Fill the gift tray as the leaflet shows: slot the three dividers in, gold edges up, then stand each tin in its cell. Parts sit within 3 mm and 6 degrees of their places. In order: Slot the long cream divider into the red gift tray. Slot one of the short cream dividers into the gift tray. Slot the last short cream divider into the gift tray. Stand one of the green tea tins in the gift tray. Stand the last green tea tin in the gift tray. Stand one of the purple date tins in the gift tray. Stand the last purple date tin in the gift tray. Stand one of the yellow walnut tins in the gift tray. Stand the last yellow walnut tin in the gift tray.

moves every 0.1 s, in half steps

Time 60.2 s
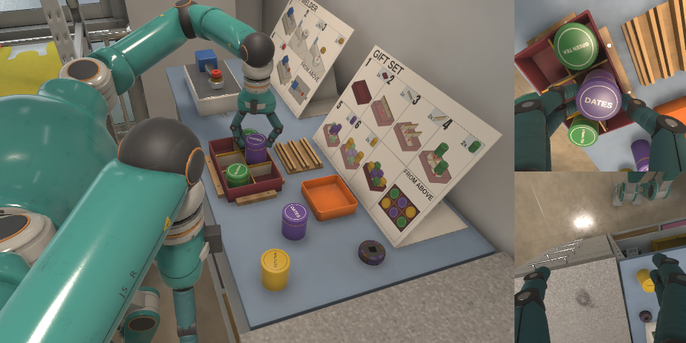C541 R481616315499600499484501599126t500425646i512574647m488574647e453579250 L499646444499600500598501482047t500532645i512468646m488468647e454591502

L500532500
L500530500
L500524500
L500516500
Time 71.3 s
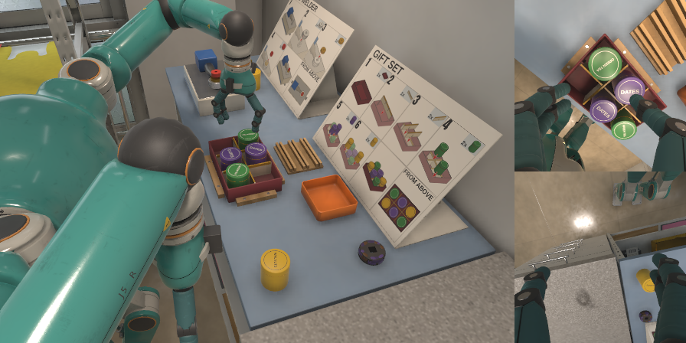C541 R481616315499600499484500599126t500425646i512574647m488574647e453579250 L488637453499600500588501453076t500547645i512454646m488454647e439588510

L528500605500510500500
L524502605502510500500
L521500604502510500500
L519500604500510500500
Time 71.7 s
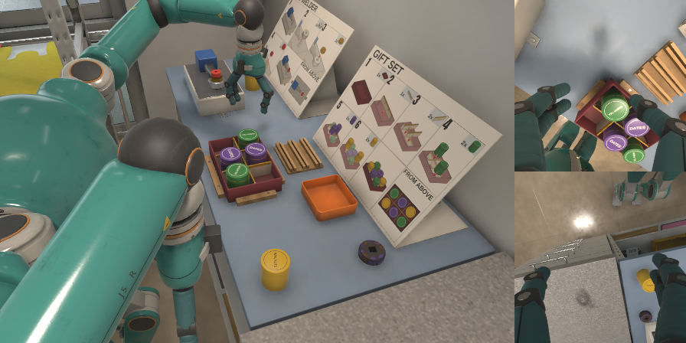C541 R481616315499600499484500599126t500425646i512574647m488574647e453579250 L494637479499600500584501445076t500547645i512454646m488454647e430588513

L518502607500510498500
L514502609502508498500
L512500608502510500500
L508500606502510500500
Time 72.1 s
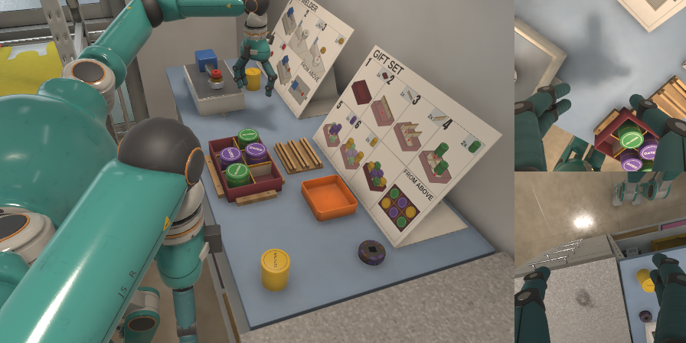C541 R481616315499600499484500599126t500425646i512574647m488574647e453579250 L497637502500600500580500440076t500547645i512454646m488454647e425588514

L506502607502510500500
L502504608500510500500e504498499
L502506608500510500500
L499506606502510500500
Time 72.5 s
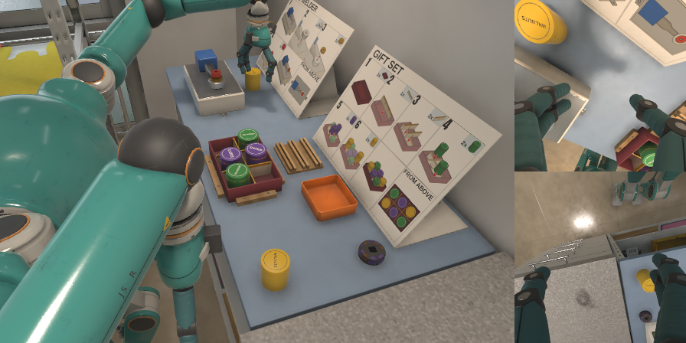C541 R481616315499600499484501599126t500425646i512574647m488574647e453579250 L498637526500600499575500434076t500547645i512454646m488454647e426589514

L495510605502510500500
L494512601502508498500
L493516593502508500500
L494518574
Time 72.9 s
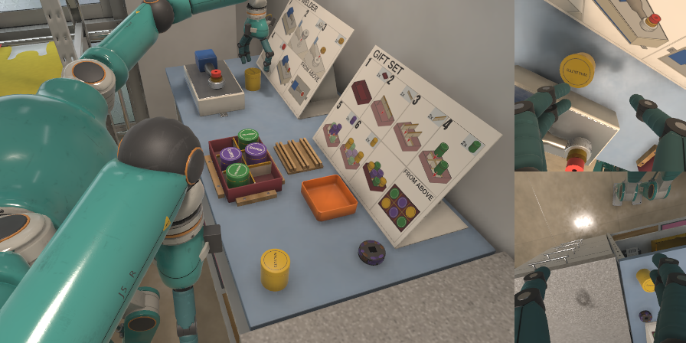C541 R481615315499600499484501599126t500425646i512574647m488574647e453579250 L496640548500600500571500429076t500547645i512454646m488454647e432592513

L496520556502502500500
L498520533
L499518516
L499510506
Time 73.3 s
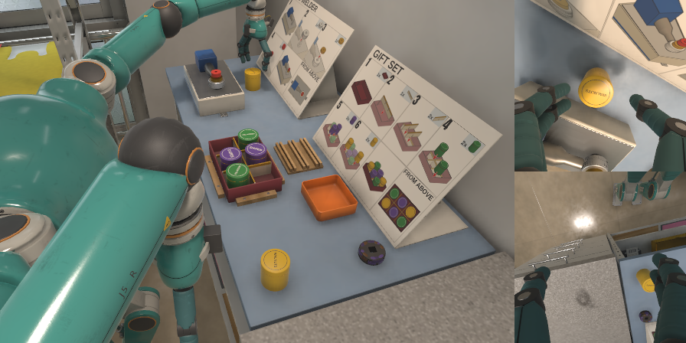C541 R481616315499600499484501599126t500425646i512574647m488574647e453579250 L495644556500600500570500429076t500547645i512454646m488454647e436595512

hold
hold
L498506498t500495500i500504500m500504500
L493514497i500505500m500505500
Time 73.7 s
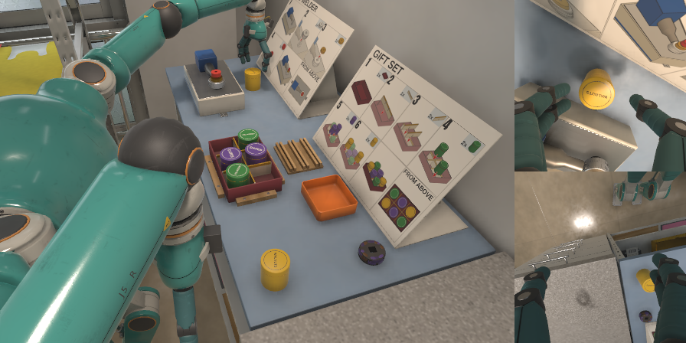C541 R481616315499600499484501599126t500425646i512574647m488574647e453579250 L495644557500600501570501429076t500547645i512454646m488454647e436595512

L491522498498500498500t500495500i500505500m500505500
L492526500t500495500i500505500m500505500
L496526499t500495500i500505500m500505500
L500522498t500495500i500505500m500505500
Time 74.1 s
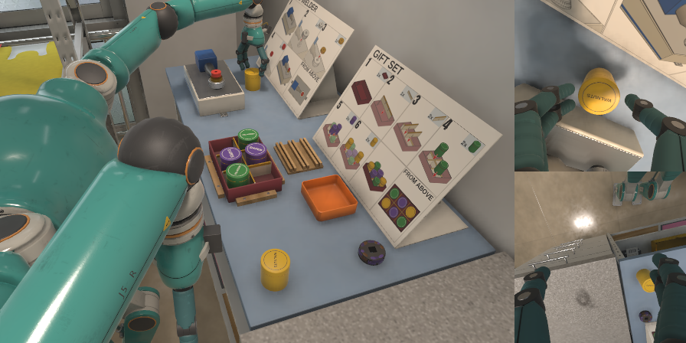C541 R481616315499600499484501599126t500425646i512574647m488574647e453579250 L494650556500600500570500429062t500540645i512461646m488460647e433596514

L500516500t500495500i500505500m500505500
L500510500t500495500i500505500m500505500
L500506500t500495500i500505500m500505500
Lt500495500i500505500m500505500
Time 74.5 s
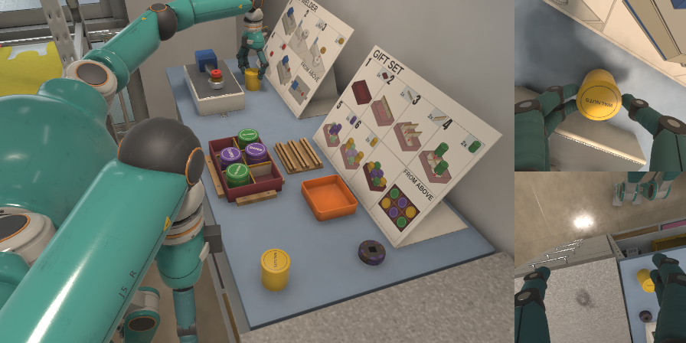C541 R481616315499600499484501599126t500425646i512574647m488574647e453579250 L494652556500600500570499429052t500534645i512466646m488466647e433597514

Lt500500501i500500501m500505500
Lt500492498i500506499m500506499
Lt500483496i500512498m500512498
Lt500475492i500518495m500517496
L500498500t500477493
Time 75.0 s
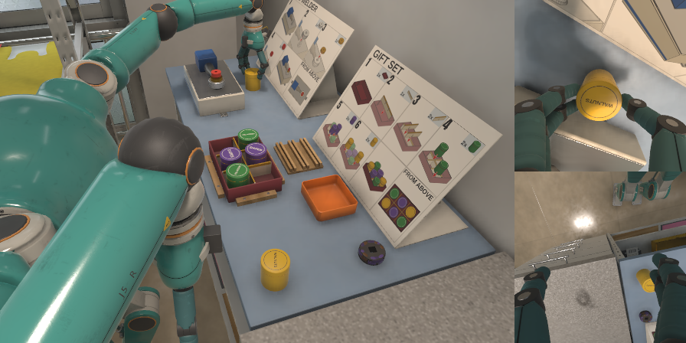C541 R481616315499600499484501599126t500425646i512574647m488574647e453579250 L494652556500600500570499429048t500532645i512467647m488467647e433597514

L500490500t500476492i500519495m500519495
L500478500t500477493
L500456498
L499434496
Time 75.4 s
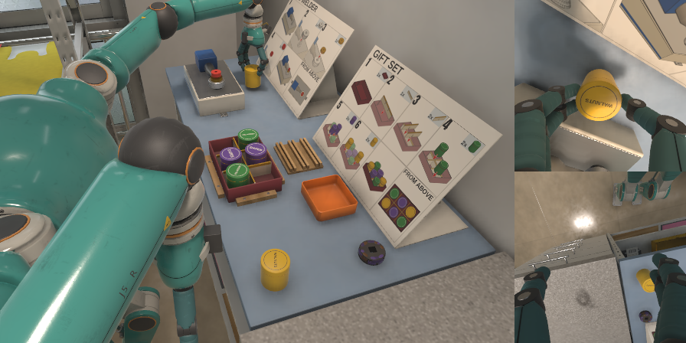C541 R481616315499600499484501599126t500425646i512574647m488574647e453579250 L494648556500600500570499429047t500532645i512468646m488468646e433595514

L497414486500496500500
L495404474500494500500
L492406455500492502500
L490418437500490502500
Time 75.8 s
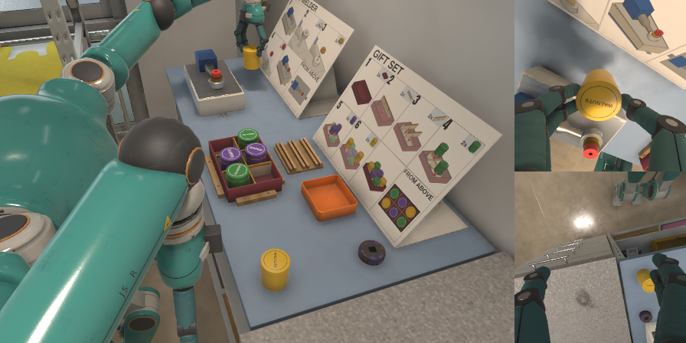C541 R481616315499600499484501599126t500425646i512574647m488574647e453579250 L493631552501600500572499431047t500532645i512468646m488468646e431589513

L487436421500490500500
L485452407500492500500
L481472400500492500500
L482488395498490500500
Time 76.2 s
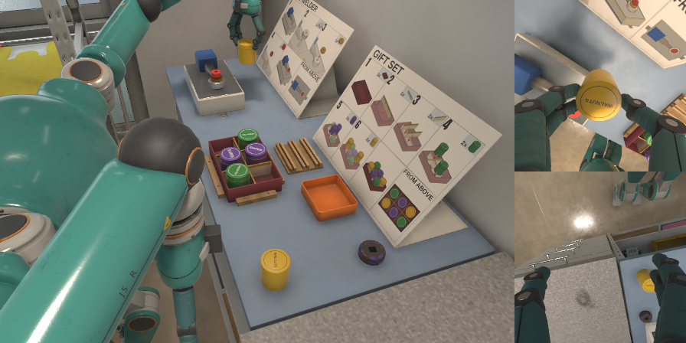C541 R481616315499600499484501599126t500425646i512574647m488574647e453579250 L490618534501600501577500436047t500532645i512468646m488468646e422585514

L484498393498490500500
L484502393498490500500
L484504391498490502500
L484506391498492502500
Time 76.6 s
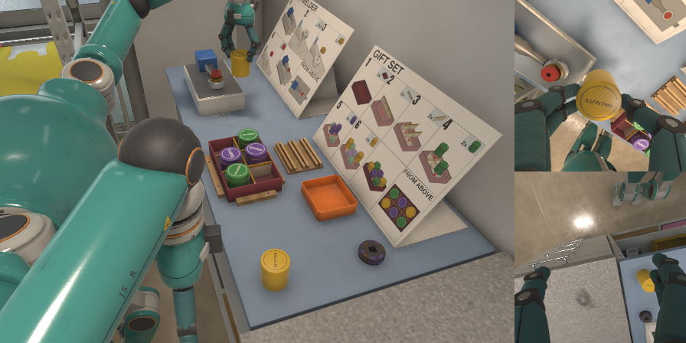C541 R481616315499600499484501599126t500425646i512574647m488574647e453579250 L486617511500600501582500442047t500532645i512468646m488468646e416583515

L484510391498492500500
L484512393496490501500e506492497
L484516393496490501500
L484520393498490500500
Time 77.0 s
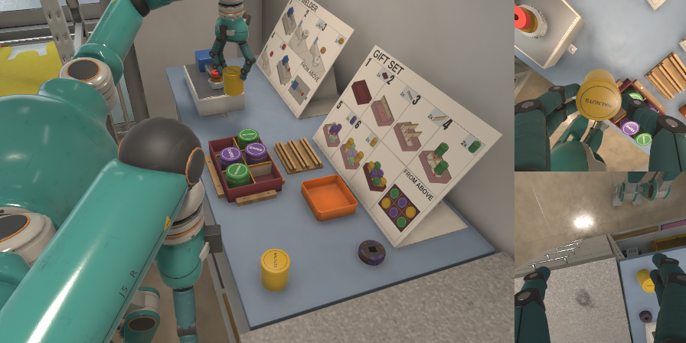C541 R481616315499600499484501599126t500425646i512574647m488574647e453579250 L482620484500600501586500449047t500532645i512468646m488468646e418582514

L484528395498492500500
L485536399498492500500
L485546411498492500500
L488552425498492500500
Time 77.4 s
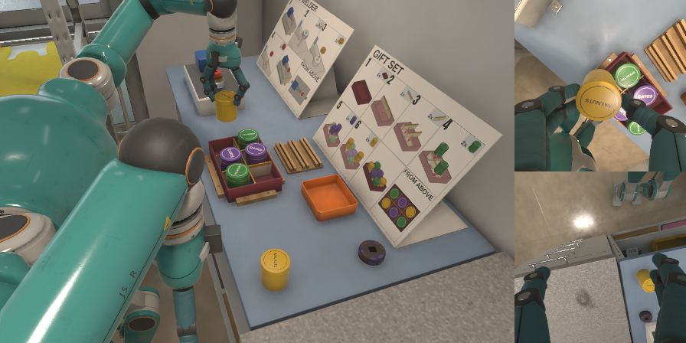C541 R481616315499600499484501599126t500425646i512574647m488574647e453579250 L479626465500600501589501454047t500532645i512468646m488468646e426583513

L492554447
L496550468498498500500
L499538486
L499524496
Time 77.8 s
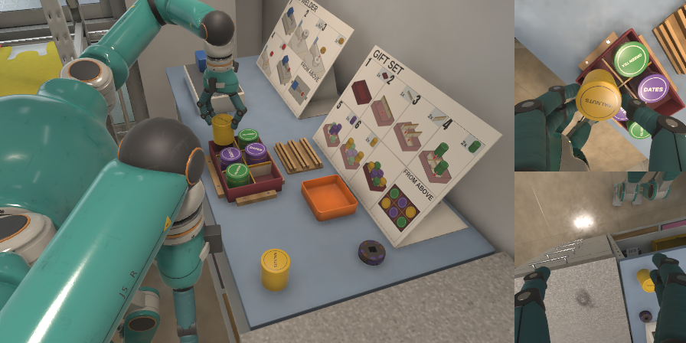C541 R481616315499600499484501599126t500425646i512574647m488574647e453579250 L478638455500600500590501457047t500532645i512468646m488468646e432586512

L500512500
hold
hold
L500498500
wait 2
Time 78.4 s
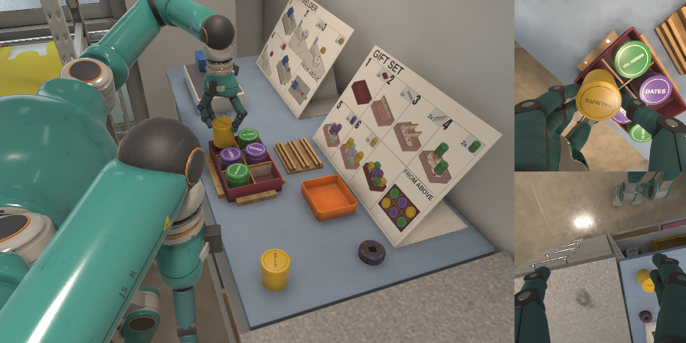C541 R481616315499600499484501599126t500425646i512574647m488574647e453579250 L478640455500600500590500456047t500532645i512468646m488468646e432587512

L500506498
L498514498
L498522500
L500528500e498498500
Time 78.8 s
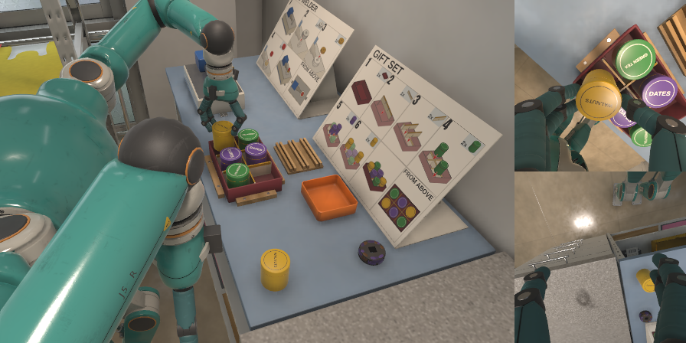C541 R481616315499600499484501599126t500425646i512574647m488574647e453579250 L477644455499600500590501456047t500532645i512468646m488468646e432588513

L500532500498500500500e498502500
L500532500
L500530500
L500524500
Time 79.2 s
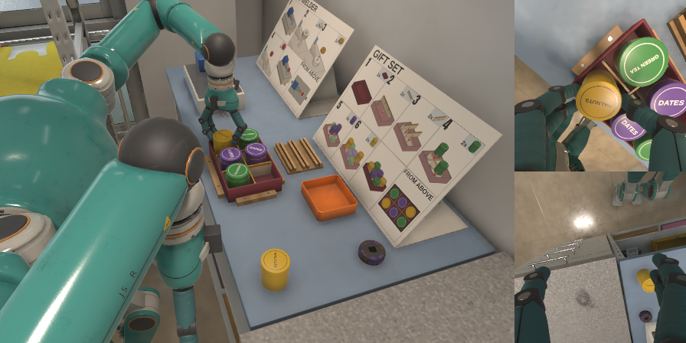C541 R481616315499600499484501599126t500425646i512574647m488574647e453579250 L478649455499600499590500456047t500532645i512468646m488468646e432589513

L500518500
L500510500
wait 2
L500500500
hold
Lt500483496i500515497m500514497
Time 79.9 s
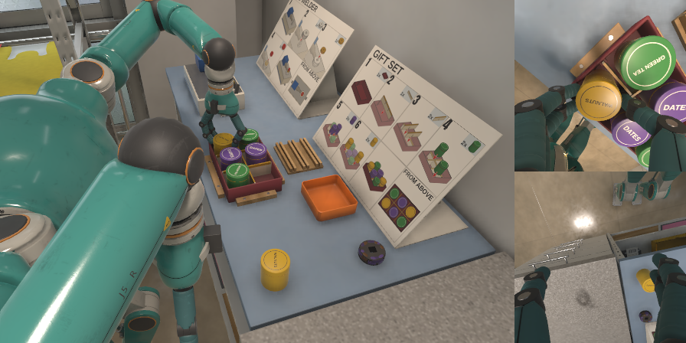C541 R481616315499600499484501599126t500425646i512574647m488574647e453579250 L477652455500600499590500456048t500532645i512468646m488467646e432590513

Lt500494499i500505499m500505499
L500498500t500501500i500499500m500499500
Lt500502500i500498500m500498500
Lt500503500i500497500m500497500
Lt500504500i500496500m500496500
Lt500512500i500488500m500488500
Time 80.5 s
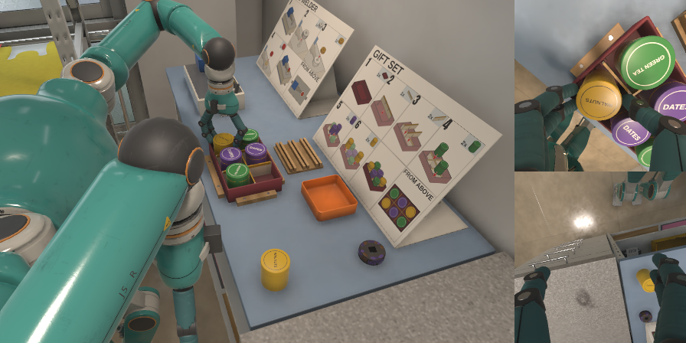C541 R481616315499600499484501599126t500425646i512574647m488574647e453579250 L477652455500600499590500456056t500536645i512464646m488464647e432590513

hold
Lt500509500i500492500m500492500
L500492500
L500482500
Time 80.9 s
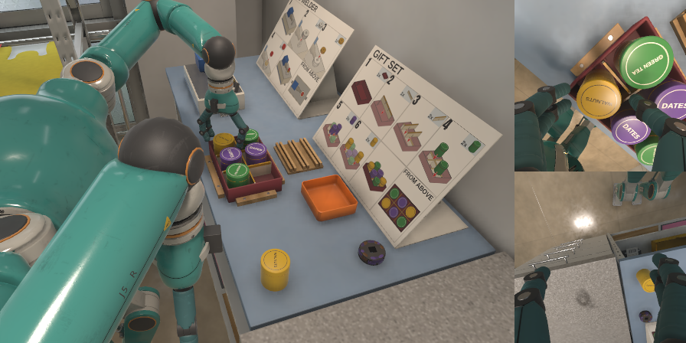C541 R481616315499600499484501599126t500425646i512574647m488574647e453579250 L477651455500600499590500456075t500547645i512454647m488454647e432590513

L501470496
L502462489500498500500
L511462470500494500500
L518468444500490500500
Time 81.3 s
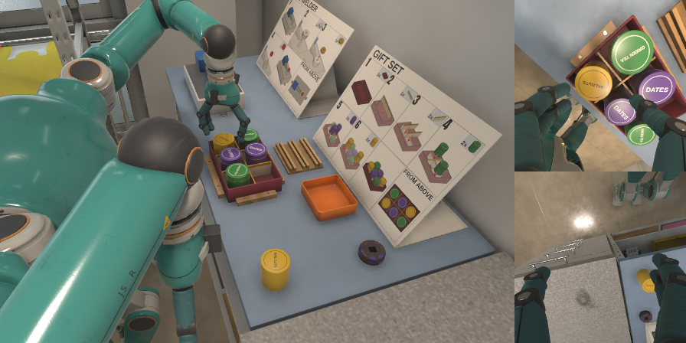C541 R481615315499600499484501599126t500425646i512574647m488574647e453579250 L479643450500600499591500459076t500547645i512454647m488454647e435588512

L526478420502482500500
L533486404502474500500e606498446
L536492398500470500500e603496432
L533496396500470500500e596498425
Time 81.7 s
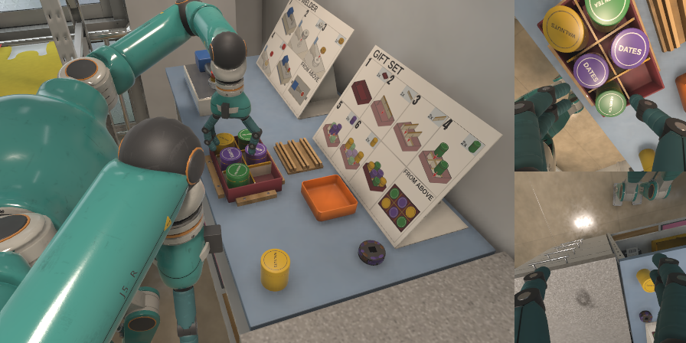C541 R481616315499600499484501599126t500425646i512574647m488574647e453579250 L486640430500600500597500477076t500547645i512454647m488454647e456588500

L533500394500470500500e588498418
L535500394500470498500e579492410
L535502394500468498500
L533500394500468498500
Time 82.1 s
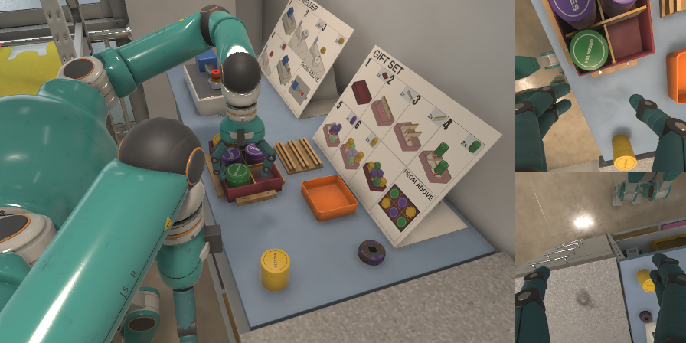C541 R481616315499600499484501599126t500425646i512574647m488574647e453579250 L494640407500600501600500501076t500547645i512454647m488454647e474587480

L533500394498470498500
L533502396498470500500
L533504396500470500500
L535506396500470498500
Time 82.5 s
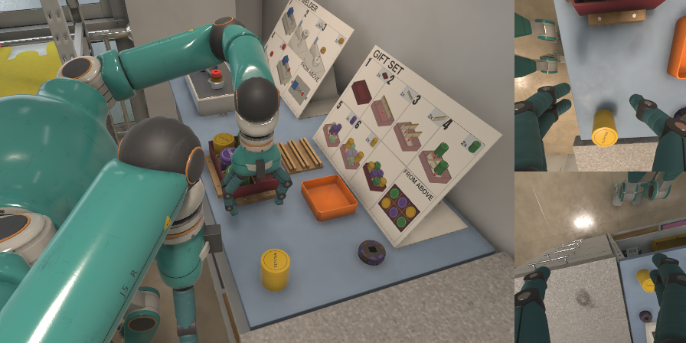C541 R481616315499600499484501599126t500425646i512574647m488574647e453579250 L501641387499600501598501521076t500547645i512454647m488454647e484587458

L534506398500472498500
L531506405500474498500
L525508418500480498500
L520508435498488498500
